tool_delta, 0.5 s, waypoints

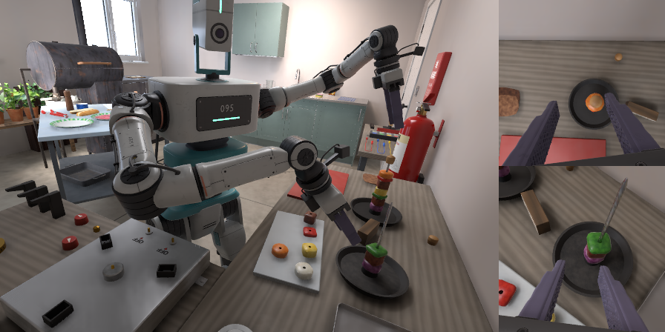R 264 370 509, 61 79 11, 18 0 -98, 47. L 484 156 811, 36 93 -10, -27 0 -96, 65. Base. Camera 490, 3 39 92, 100 -6 0

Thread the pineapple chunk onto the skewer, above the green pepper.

R427449492489500515500 L500500500 B500500500
